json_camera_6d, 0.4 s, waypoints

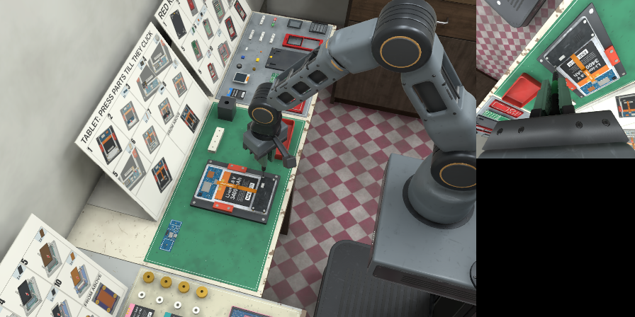R 64 -5 1271, 0 60 80, -76 53 -39, 13. Base. Camera 1121, -1 -60 -80
{"arm": {"position": [0.064, -0.005, 1.271], "rotation": [0.655, 0.602, -0.456, -0.756, 0.526, -0.391], "gripper": 0.013}, "base": [0.000, 0.000, 0.000]}

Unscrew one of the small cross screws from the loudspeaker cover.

{"arm": {"position": [0.064, -0.008, 1.267], "rotation": [0.238, 0.773, -0.589, -0.971, 0.193, -0.139], "gripper": 0.007}, "base": [0.000, 0.000, 0.000]}
